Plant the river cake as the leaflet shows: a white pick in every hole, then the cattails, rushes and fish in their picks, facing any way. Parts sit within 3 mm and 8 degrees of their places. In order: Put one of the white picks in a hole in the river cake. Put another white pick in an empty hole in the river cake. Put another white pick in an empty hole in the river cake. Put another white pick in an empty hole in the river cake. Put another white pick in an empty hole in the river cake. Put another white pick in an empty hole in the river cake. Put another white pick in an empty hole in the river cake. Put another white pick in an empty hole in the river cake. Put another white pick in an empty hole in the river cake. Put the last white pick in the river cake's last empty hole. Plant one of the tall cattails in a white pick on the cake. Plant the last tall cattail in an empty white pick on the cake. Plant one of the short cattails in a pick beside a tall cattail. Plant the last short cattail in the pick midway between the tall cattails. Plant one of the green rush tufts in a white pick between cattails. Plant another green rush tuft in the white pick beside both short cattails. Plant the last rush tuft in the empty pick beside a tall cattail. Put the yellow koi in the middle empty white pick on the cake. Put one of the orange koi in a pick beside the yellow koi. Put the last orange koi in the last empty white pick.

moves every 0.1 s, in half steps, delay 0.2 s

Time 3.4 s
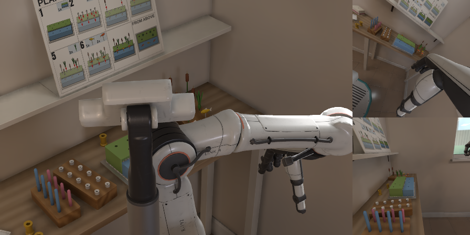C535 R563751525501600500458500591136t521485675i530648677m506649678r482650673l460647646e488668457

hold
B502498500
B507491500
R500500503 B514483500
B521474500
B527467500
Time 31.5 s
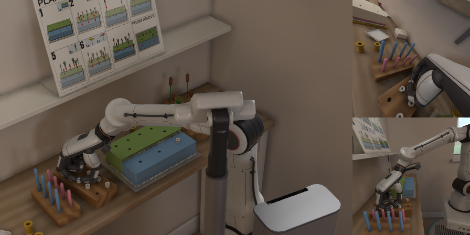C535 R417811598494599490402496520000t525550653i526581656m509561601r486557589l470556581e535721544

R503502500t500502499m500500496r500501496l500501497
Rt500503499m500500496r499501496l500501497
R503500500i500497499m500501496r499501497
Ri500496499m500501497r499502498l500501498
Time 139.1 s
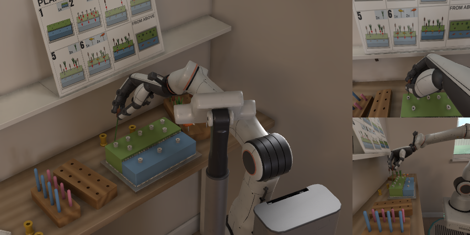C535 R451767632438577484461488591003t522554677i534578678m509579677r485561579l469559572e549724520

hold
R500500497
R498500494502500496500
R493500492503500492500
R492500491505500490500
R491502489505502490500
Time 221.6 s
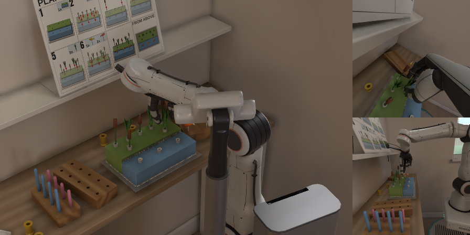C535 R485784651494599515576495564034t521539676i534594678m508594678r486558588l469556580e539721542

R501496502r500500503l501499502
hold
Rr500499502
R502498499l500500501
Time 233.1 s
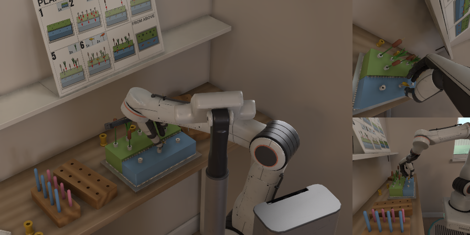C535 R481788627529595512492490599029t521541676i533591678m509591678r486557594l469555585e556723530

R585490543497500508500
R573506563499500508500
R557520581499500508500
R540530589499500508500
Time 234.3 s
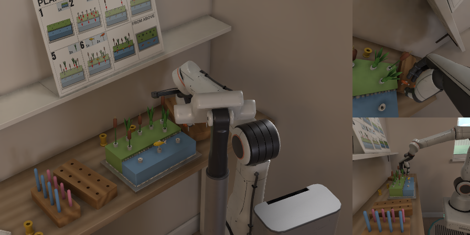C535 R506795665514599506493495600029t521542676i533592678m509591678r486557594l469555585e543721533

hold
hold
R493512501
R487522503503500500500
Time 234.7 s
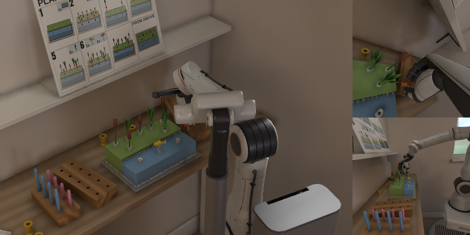C535 R506796667513599507493494600029t521542676i533592678m509591678r486557594l469555585e543721534

R490526504
R498522501
R502518499
R502514499
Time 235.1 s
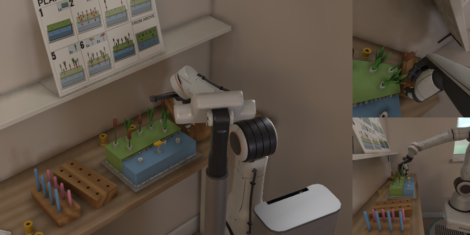C535 R504800667513599509493492599029t521542676i533592678m509591678r486557594l469555585e542721535

R500508500500500500500
hold
hold
hold
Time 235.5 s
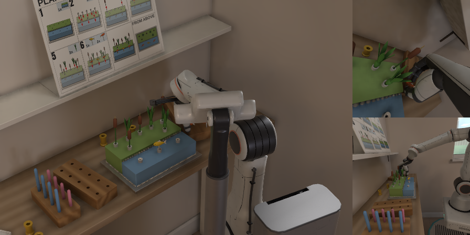C535 R504804667513599508493492599029t521542676i533592678m509591678r486557594l469555585e542721536

Rt500504501i500495500m500494500
hold
Rt500504500i500494500m500494500
Rt500506500i500494500m500494500
Rt500506500i500494500m500494500
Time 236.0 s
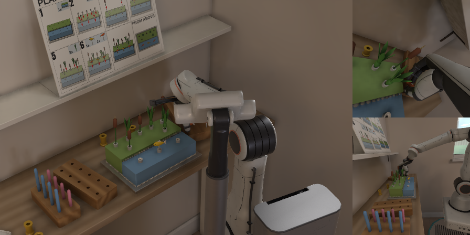C535 R504804667513599508493492599021t521545677i533587678m509586678r486557594l469555585e542721536

Ri500494500m500494500
Rt500506500i500494500m500494500
Rt500501499i500494499m500499499
Rt500503499i500496500m500497499
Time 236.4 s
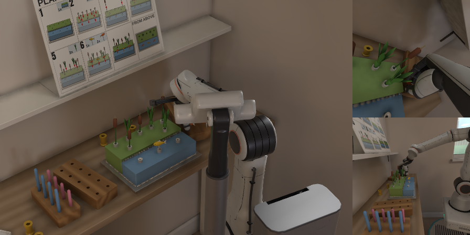C535 R504804667513599508493492599009t521550677i534580678m509580679r486557594l469555585e542721536

Rt501507498i500498499m500496498r500500499l501500499
R502492499t501512497i499498499m500494498r500500496l501501497
R502480499t501514496i499497498m499493497l501501496
R500466500i499496498r500500496l501501496
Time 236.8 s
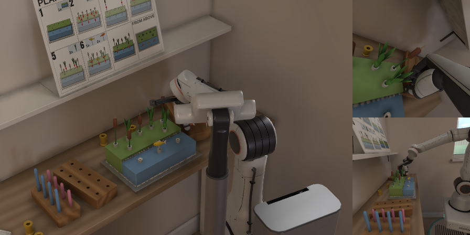C535 R504804667513599508493493600007t521550677i534577678m509579679r486557594l470555584e542721536

R500454500t501512497i499495498r500500496l501501496
R501450492500502500500r500500496
R502450477500508500500r500501496l500501497
R500448463500516500500r500501496l500501497
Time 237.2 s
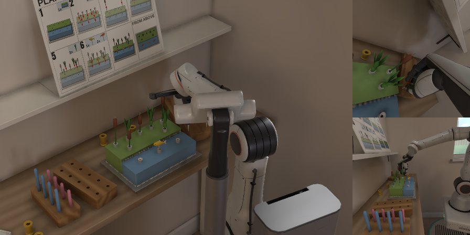C535 R504796667513599509494492599006t522551677i534578678m509579679r486557588l470557579e543721535

R495444451499524498500
R488448444499532498500r499501496l500501497
R482460439497534500500
R479478439497530500500
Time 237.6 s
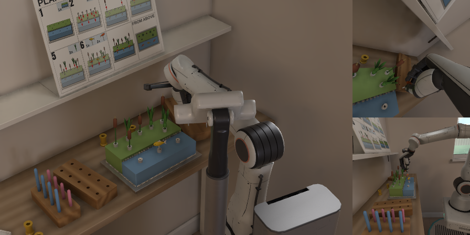C535 R504784658514599507508492599006t522552677i534578678m509579679r486558584l470558575e546722530

R477494443496524498500r500502498l500501498
R476506454496518498500
R481512469496512498500
R490512482496506498500r500502499
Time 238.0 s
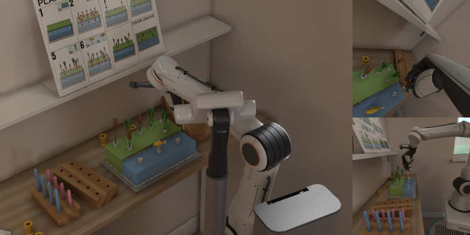C535 R499780646515599504528492596006t522552677i534578678m509579679r486559580l469559573e549722528

R496506493
R500502497
hold
hold
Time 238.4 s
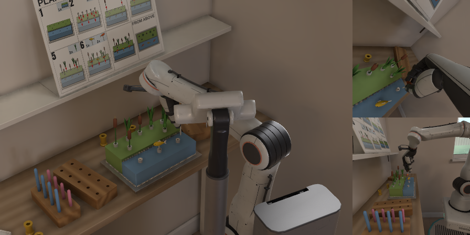C535 R497782642515599502532493594006t522552677i534578678m509579679r486561579l469560572e550722530

hold
R492504494504500505500
R485510489508500506500
R489512491507500505500
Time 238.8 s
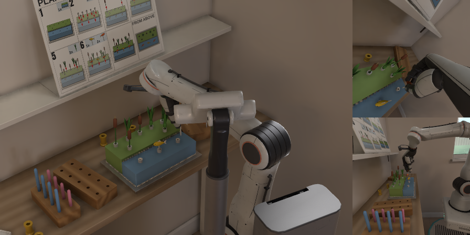C535 R497782642515599502532493594006t522552677i534578678m509579679r486561579l469560572e549722530

R497514497
R504516502
R505518503
R504522502
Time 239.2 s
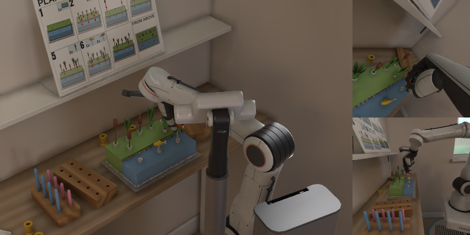C535 R495785641512599506532490594006t522552677i534578678m509579679r486561579l469560572e551723528

R500528500
R500528500
R500524500
R502512499
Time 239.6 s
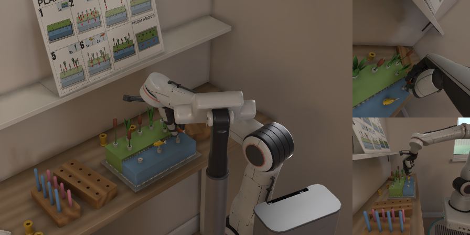C535 R495791641512599506532491594006t522552677i534578678m509579679r486561579l469560572e551723528

hold
hold
hold
Rt500511496
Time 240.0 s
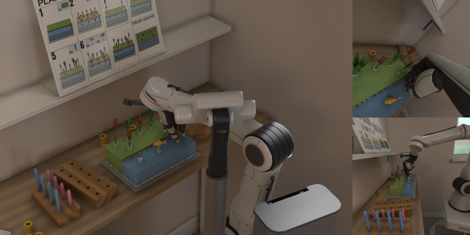C535 R495793641512599506532491594006t522552677i534578678m509579679r486561579l469560572e551722529

hold
R501500502
hold
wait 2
Rt500506498i499498499m500496498
